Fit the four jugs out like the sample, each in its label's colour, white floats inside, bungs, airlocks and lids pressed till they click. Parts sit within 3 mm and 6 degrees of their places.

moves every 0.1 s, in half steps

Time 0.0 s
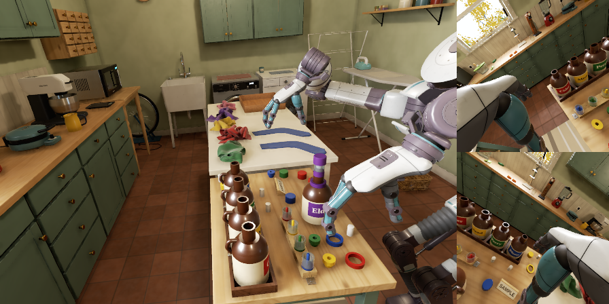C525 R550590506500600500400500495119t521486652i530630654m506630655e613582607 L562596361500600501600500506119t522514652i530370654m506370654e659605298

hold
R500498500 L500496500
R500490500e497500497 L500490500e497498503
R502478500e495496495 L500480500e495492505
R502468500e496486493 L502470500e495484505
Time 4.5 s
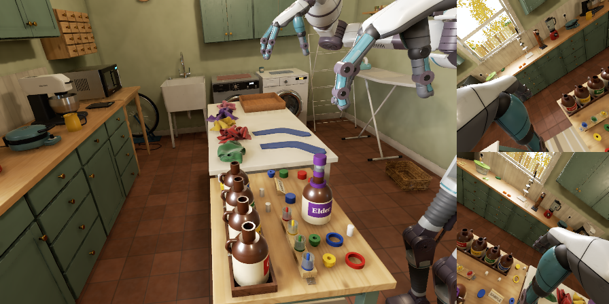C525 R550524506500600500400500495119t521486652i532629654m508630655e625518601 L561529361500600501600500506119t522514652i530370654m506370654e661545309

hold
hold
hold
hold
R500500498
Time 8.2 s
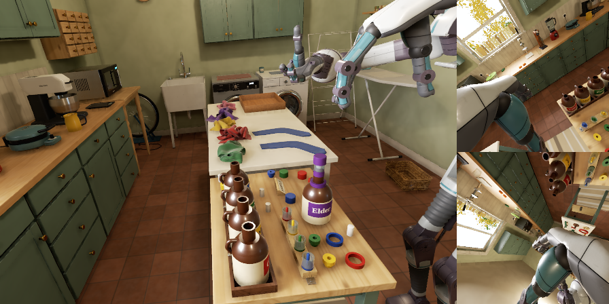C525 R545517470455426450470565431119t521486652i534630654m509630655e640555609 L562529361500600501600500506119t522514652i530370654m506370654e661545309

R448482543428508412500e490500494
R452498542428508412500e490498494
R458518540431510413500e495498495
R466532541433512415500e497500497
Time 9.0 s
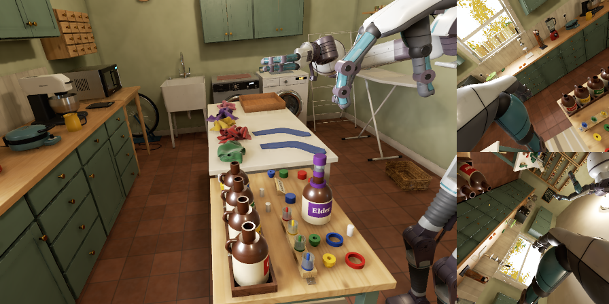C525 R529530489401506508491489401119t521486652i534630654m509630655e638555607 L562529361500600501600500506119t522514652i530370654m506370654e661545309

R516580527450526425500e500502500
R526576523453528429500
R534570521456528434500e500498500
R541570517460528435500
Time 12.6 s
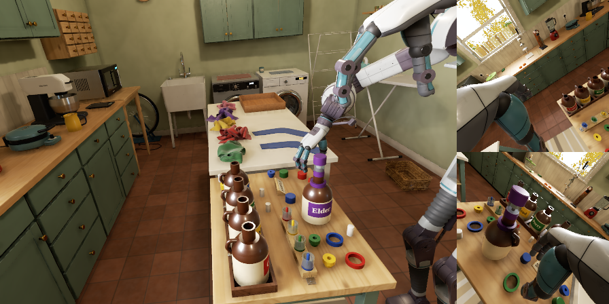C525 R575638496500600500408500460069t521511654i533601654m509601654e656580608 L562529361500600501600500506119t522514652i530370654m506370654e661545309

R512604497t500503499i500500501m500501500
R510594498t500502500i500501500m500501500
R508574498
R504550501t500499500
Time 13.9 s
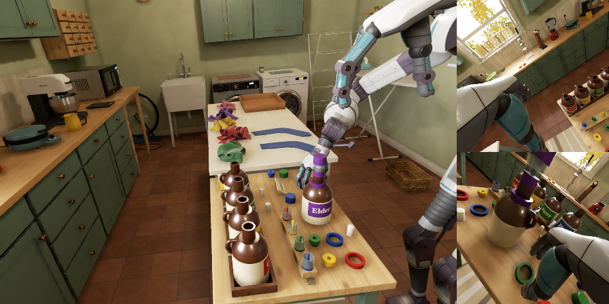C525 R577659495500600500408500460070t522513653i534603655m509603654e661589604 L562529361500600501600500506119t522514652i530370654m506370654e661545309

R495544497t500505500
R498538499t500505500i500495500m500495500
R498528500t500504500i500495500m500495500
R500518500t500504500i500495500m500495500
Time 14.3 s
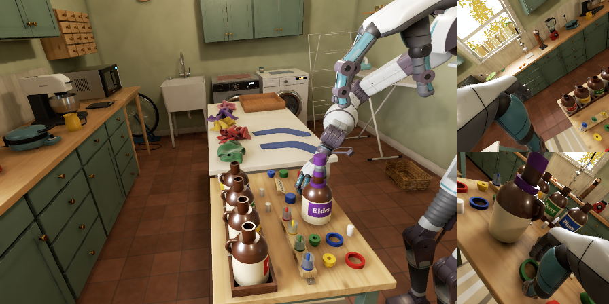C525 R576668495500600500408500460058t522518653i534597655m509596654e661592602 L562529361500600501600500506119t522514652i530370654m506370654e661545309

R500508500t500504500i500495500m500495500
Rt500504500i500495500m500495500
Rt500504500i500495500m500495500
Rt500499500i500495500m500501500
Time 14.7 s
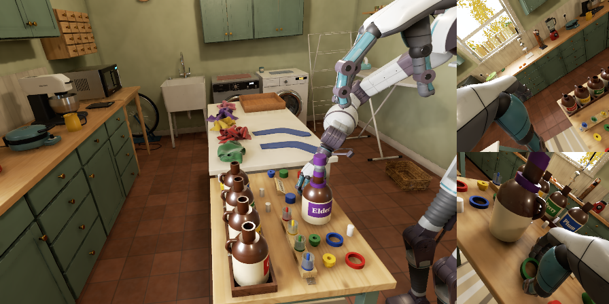C525 R576668495499600500408499460050t522521653i534592655m509592655e662593602 L562529361500600501600500506119t522514652i530370654m506370654e661545309

Ri500494500
Rt500504499i500498499m500498499
Rt500512499i500496499m500494499
Rt501519497i499493498m500491498
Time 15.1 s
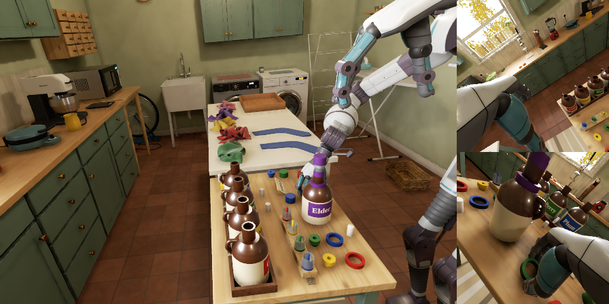C525 R576668495499600500408499460049t522521653i534591654m509591654e662593602 L562529361500600501600500506119t522514652i530370654m506370654e661545309

Rt501519497i499491499m500491498
Ri499490499m500490498
hold
R498492500
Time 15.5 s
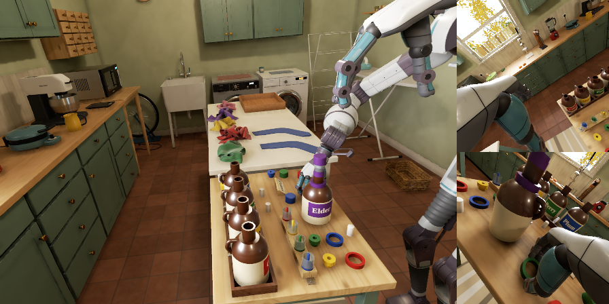C525 R576668495499600500408499460047t522523653i534590655m509591655e662593602 L562529361500600501600500506119t522514652i530370654m506370654e661545309

R496472499i499491498
R479448490500498500500
R459430481500494500500
R440424471500492500500e442472480
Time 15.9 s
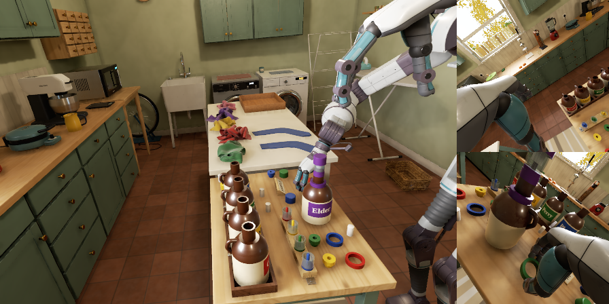C525 R572659493499600500409499459047t522523653i534590655m509591655e658590601 L562529361500600501600500506119t522514652i530370654m506370654e661545309

R429422467500490500500
R422426465500490498500
R420432465500490498500
R418432464500490500500
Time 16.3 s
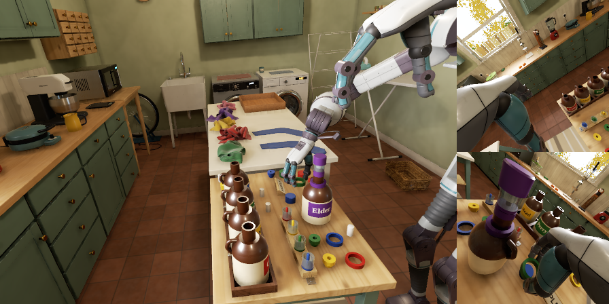C525 R557644487500600500412500453047t522523653i534590655m509591655e644585595 L562529361500600501600500506119t522514652i530370654m506370654e661545309

R417432462500488500500
R417436462500488500500
R415438460500488500500e433470452
R413440461499488502500e435468447
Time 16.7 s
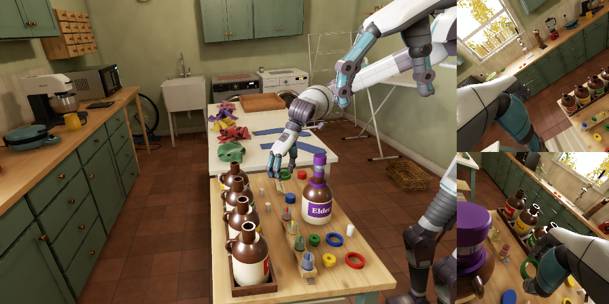C525 R540631479500600500416500445047t522523653i534590655m509591655e631580585 L562529361500600501600500506119t522514652i530370654m506370654e661545309

R411440461499488502500
R411444461500488502500
R411448459500488500500
R408452458500488500500t502518497
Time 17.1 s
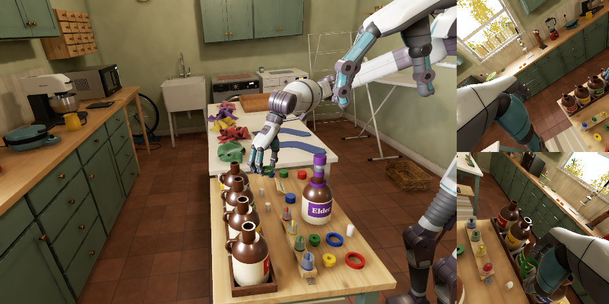C525 R522620471500600500421500438047t522523653i534590655m509591655e618574573 L562529361500600501600500506119t522514652i530370654m506370654e661545309

R406454456499490502500
R408464458499492502500
R415480460500492502500e455470420
R431498469500494502500e466476432
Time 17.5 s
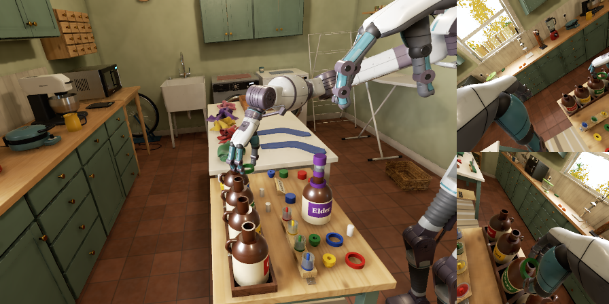C525 R503612463500600499426500433047t522523653i534590655m509590655e607568556 L562529361500600501600500506119t522514652i530370654m506370654e661545309

R452514480
R475522491
R491520498500500502500
R499512502
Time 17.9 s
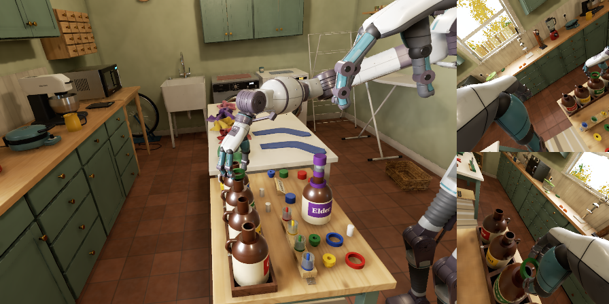C525 R497615460500600499427500432047t522523653i534590655m509590655e604567548 L562529361500600501600500506119t522514652i530370654m506370654e661545309

R500506502
hold
hold
hold
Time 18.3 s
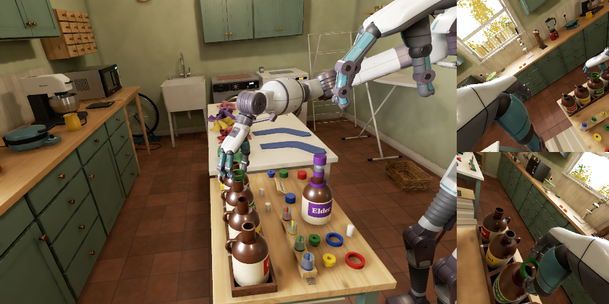C525 R497616460499600500427499432047t522523653i534590655m509590655e604567548 L562529361500600501600500506119t522514652i530370654m506370654e661545309

hold
R501506498499500502500
R503512495
R503514497500500502500
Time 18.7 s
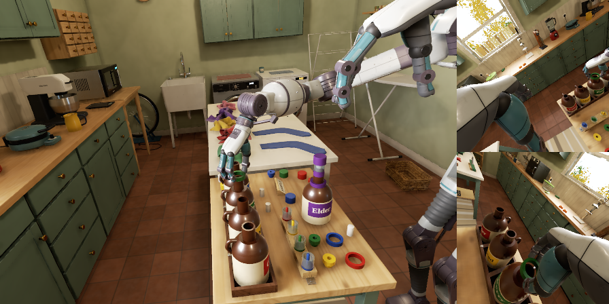C525 R497618460498600499427498432047t522523653i534590655m509590655e605568549 L562529361500600501600500506119t522514652i530370654m506370654e661545309

R500510500
R500510500
R500512500
R500508500
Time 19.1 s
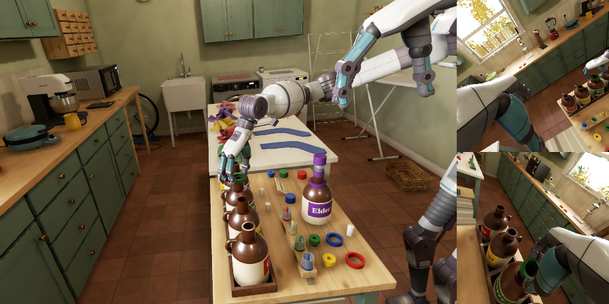C525 R497620460498600500427498432047t522523653i534590655m509590655e605569548 L562529361500600501600500506119t522514652i530370654m506370654e661545309

R500504500
hold
hold
hold
R500514500
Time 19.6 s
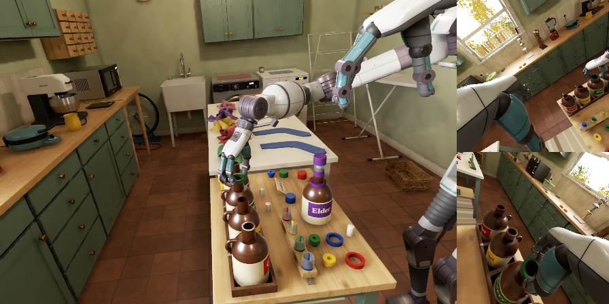C525 R497621460498600500427498432047t522523653i534590655m509590655e605569548 L562529361500600501600500506119t522514652i530370654m506370654e661545309

R500526500
R500534500
R500530500
R500522500
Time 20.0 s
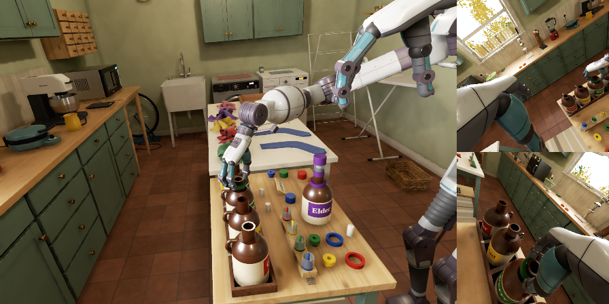C525 R497627460498600500427498432047t522523653i534590655m509590655e606572547 L562529361500600501600500506119t522514652i530370654m506370654e661545309

R500516502
R498508500
hold
hold
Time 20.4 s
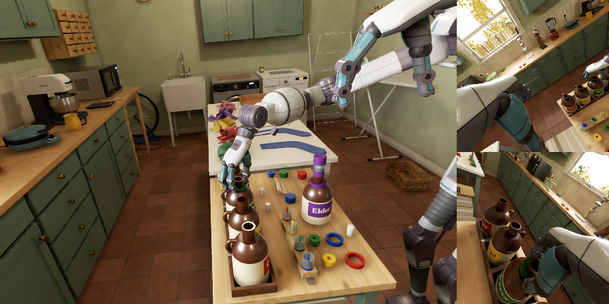C525 R497628460498600500427498432047t522523653i534590655m509590655e606573547 L562529361500600501600500506119t522514652i530370654m506370654e661545309

hold
R500502500t502514498i499493499m500492498
R500504500t501505500i500498500m500497500
Rt500499500i500501500m500501500
hold
Rt499500500i500501500m500501500
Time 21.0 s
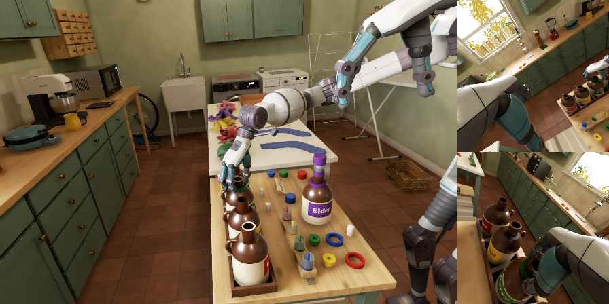C525 R497629460498600500427498432050t522521653i534591655m509592655e606573546 L562529361500600501600500506119t522514652i530370654m506370654e661545309

R500496502t499500500i500501500m500501500
R500478502t500498500i500503500m500503500
R502456500t500494500i500508500m500508500
R507440496500504500500t500491500i499510500m500510500
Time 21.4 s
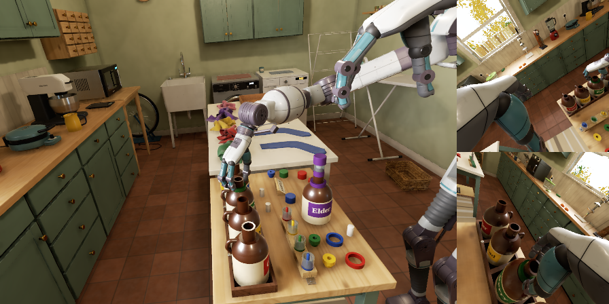C525 R497624460498600499427498432056t522519654i534595655m509595655e606571548 L562529361500600501600500506119t522514652i530370654m506370654e661545309

R517442492500510500500t500493500i499509500e495478522
R539458483500516500500t500497500e502490528
R562480475500522500500
R583502467500530500500
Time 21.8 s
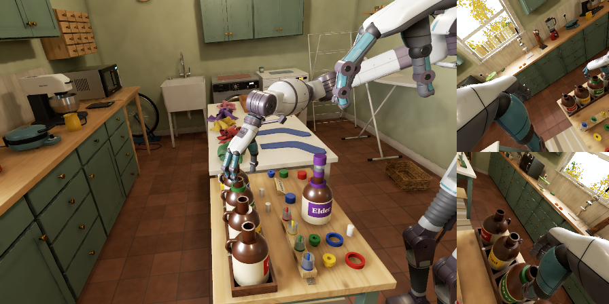C525 R504616457498600500420498440070t522512654i533603655m509603655e607570553 L562529361500600501600500506119t522514652i530370654m506370654e661545309

R590514463500536498500
R588524463500538498500
R582528465500538498500
R578534466501538498500e515538484
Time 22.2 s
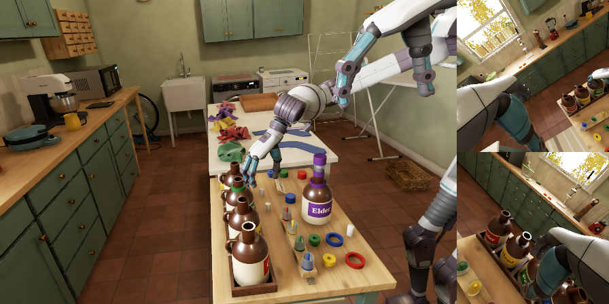C525 R522620449498600499407498462070t522512654i533603655m509603655e612578555 L562529361500600501600500506119t522514652i530370654m506370654e661545309

R575534468502538500500e513536476
R571536469502538500500
R569536470501538498500
R569540470501538498500
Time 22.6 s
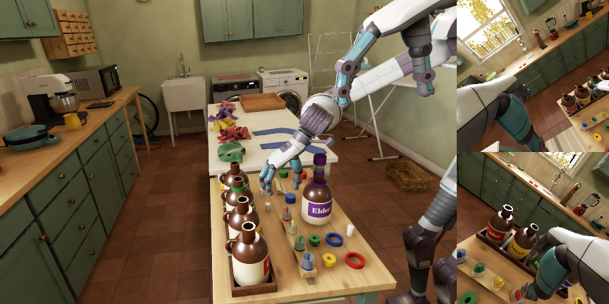C525 R536627443499600499401499488070t522512654i533603655m509603655e615586550 L562529361500600501600500506119t522514652i530370654m506370654e661545309

R567540472502538500500
R569542470502538500500e517542451
R569544472501540498500e518542446
R569546470501540498500e522544444
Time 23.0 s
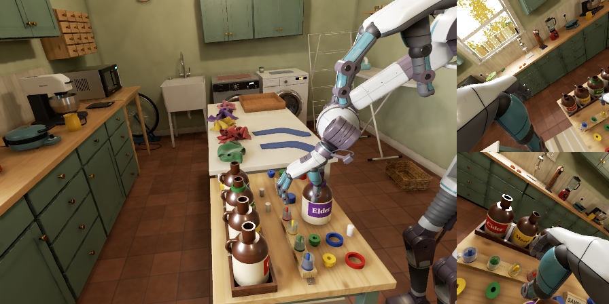C525 R550635437499600499401499516070t522512654i533603655m509603655e619595541 L562529361500600501600500506119t522514652i530370654m506370654e661545309

R571550469501538498500e527548440
R573554469502538500500e531548438
R573558469502538500500
R575564468501536498500
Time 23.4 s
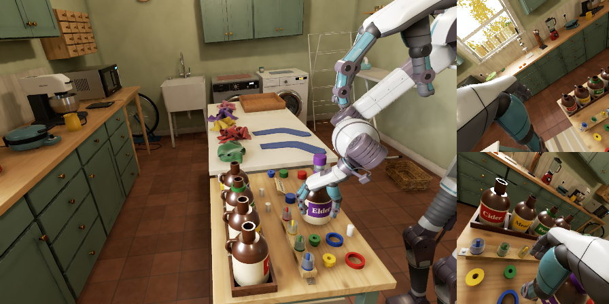C525 R564645431499600499409500542070t522512654i533603655m509603655e625606529 L562529361500600501600500506119t522514652i530370654m506370654e661545309

R571566469501532498500
R554558477501524498500
R534546486502516500500e522520470
R515528494502510500500
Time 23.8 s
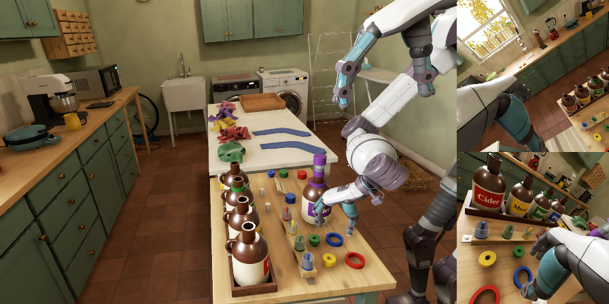C525 R576657426500600499418501558070t522512654i533603655m509603655e633614520 L562529361500600501600500506119t522514652i530370654m506370654e661545309

R506516499
R502508500
hold
hold
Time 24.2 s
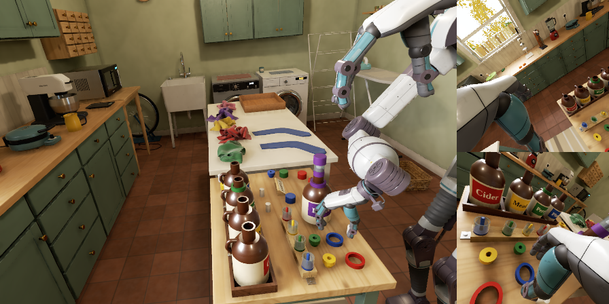C525 R576659426500600500419500559070t522512654i533603655m509603655e634614519 L562529361500600501600500506119t522514652i530370654m506370654e661545309

hold
hold
R496518501t500504500i500497500m500496500
R495536503t500506500i500495500m500495500
R497544503500502500500m500494500
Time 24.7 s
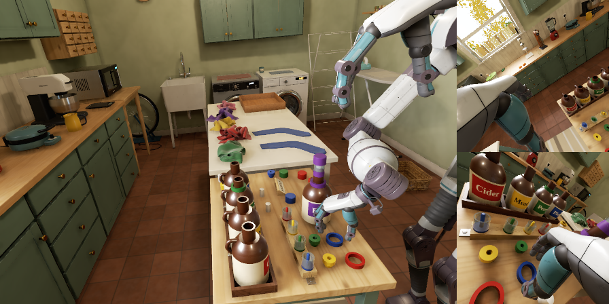C525 R576664426501600500419501559063t522516654i533600655m509599655e635615519 L562529361500600501600500506119t522514652i530370654m506370654e661545309

R500538500t500504500i500495500m500494500
R500526500t500503500i500495500m500494500
R500516500t499504500i500495500m500494500
R500506500i500495500m500494500
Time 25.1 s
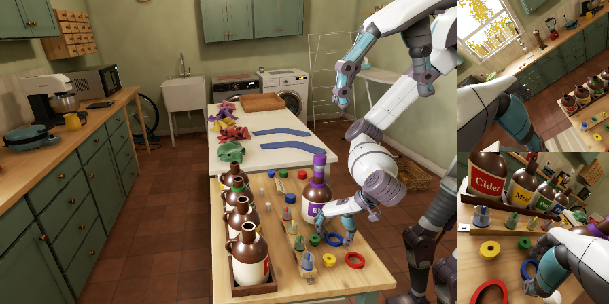C525 R576668426500600500420500560053t521520654i533594655m509592655e637616518 L562529361500600501600500506119t522514652i530370654m506370654e661545309

Rt500504500i500494500m500494500
Rt500499500i500494500m500499500
Ri500494500m500500499
Ri500494500
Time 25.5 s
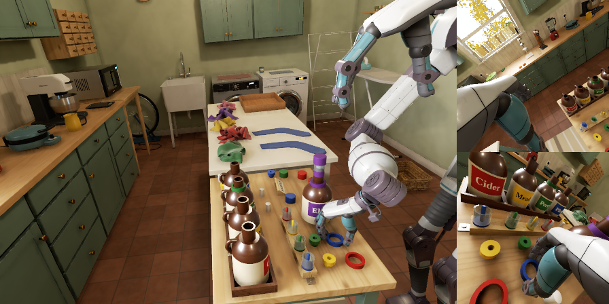C525 R576669426500600500420500560051t521518654i533588655m509591655e637617518 L562529361500600501600500506119t522514652i530370654m506370654e661545309

Rt500506499i500498499m500496499
R500502500t501514498i500496499m500493499
Rt502520497i499494498m500491498
Rt502520497i499492499m500491498
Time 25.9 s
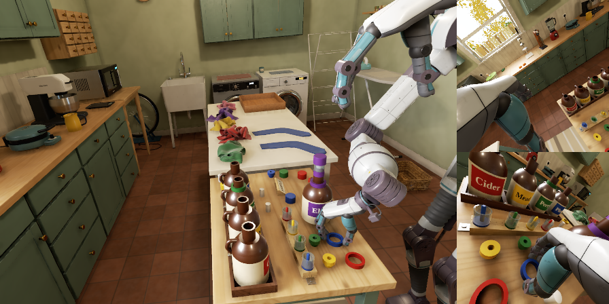C525 R576669426500600500420500560047t522521653i534588655m509589655e637617518 L562529361500600501600500506119t522514652i530370654m506370654e661545309

Rt501520497i499491498m500490497
hold
R498488500500498500500
R498464500e483486506
R488432503500494500500
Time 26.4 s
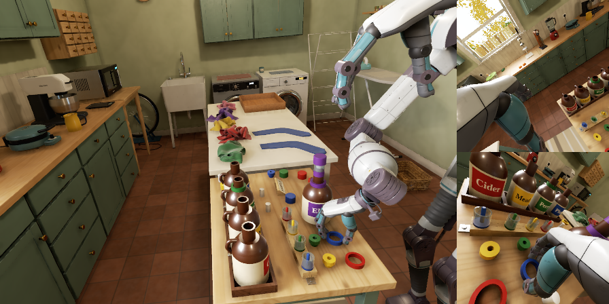C525 R576666426500600500419500559047t522521653i534587655m509589654e636616519 L562529361500600501600500506119t522514652i530370654m506370654e661545309

R474406504500490500500
R457398510500486500500
R442400515500484500500e450450522
R427410523500484498500e447446529
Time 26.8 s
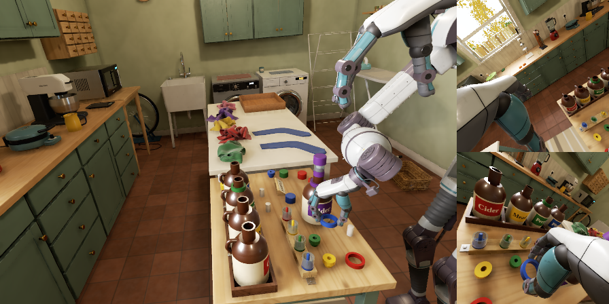C525 R568647428499600500414500552047t522521653i534587654m509589654e627608523 L562529361500600501600500506119t522514652i530370654m506370654e661545309

R418416529500482498500e450444532
R413428534500480498500e455448537
R409434541500480500500e460448542
R408440546500480500500e465450545
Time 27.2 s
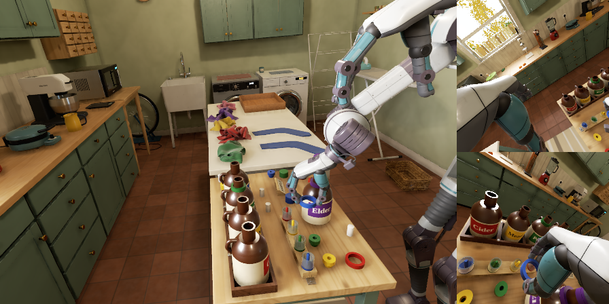C525 R551631435501600500408501540047t522521653i534587654m509589654e618597530 L562529361500600501600500506119t522514652i530370654m506370654e661545309

R407446552498480500500e470450550
R406452556498478500500
R408458562499478502500
R409462568499478502500
